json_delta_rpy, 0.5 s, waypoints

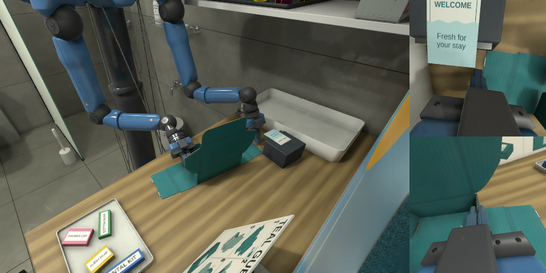R 533 -32 55, 88 -10 -46, -12 -99 -1, 6. L 561 332 30, 35 8 -93, -16 -98 -14, 0. Base. Camera 1010 -358 668, -61 50 -62, 63 77 0

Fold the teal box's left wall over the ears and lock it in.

{"right": {"position": {"x": 1.8, "y": -0.5, "z": -8.0}, "rotation": {"roll": -0.2, "pitch": 0.0, "yaw": 0.0}, "grip": 0.04}, "left": {"position": {"x": 3.2, "y": 0.1, "z": -2.3}, "rotation": {"roll": 0.0, "pitch": 0.1, "yaw": 0.0}}, "base": {"forward": -0.1, "left": -0.1, "turn_left": 0.0}}
